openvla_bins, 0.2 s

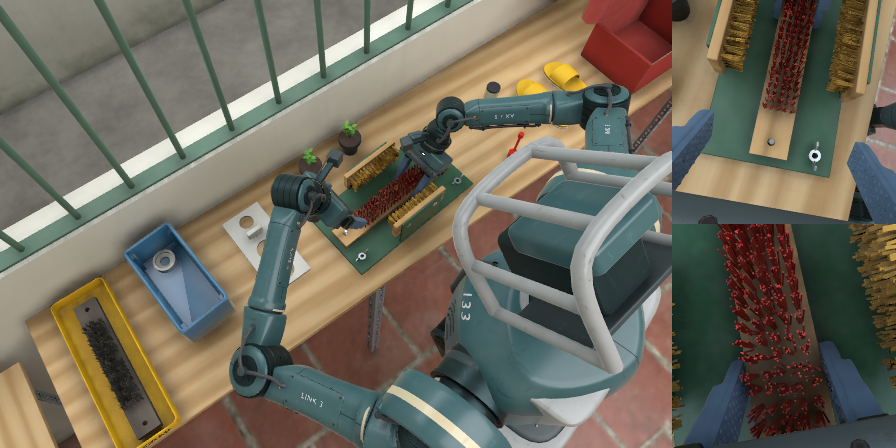R 172 -94 1305, -36 68 64, -65 -68 35, 51. L 15 -39 1122, 42 7 90, 64 68 -35, 100. Base. Camera 1166, -4 -43 -90

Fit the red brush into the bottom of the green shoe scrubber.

128 128 129 128 128 128 147 128 128 128 128 128 128 233 128 128 128
